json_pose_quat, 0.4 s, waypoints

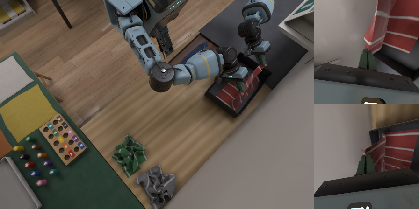R 634 -53 181, 74 5 -67, -67 -4 -74, 2. L 618 148 178, 73 11 -68, -69 4 -73, 2. Base. Camera 607 -602 1004, -23 23 -94, 70 71 0
{"right": {"position": [0.634, -0.053, 0.181], "rotation": [0.297, -0.666, 0.626, -0.275], "gripper": 0.002}, "left": {"position": [0.618, 0.148, 0.178], "rotation": [0.324, -0.649, 0.646, -0.237], "gripper": 0.002}, "base": [0.000, 0.000, 0.000]}

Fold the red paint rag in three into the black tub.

{"right": {"position": [0.607, -0.054, 0.154], "rotation": [0.266, -0.679, 0.639, -0.247], "gripper": 0.000}, "left": {"position": [0.591, 0.146, 0.152], "rotation": [0.294, -0.665, 0.655, -0.205], "gripper": 0.000}}
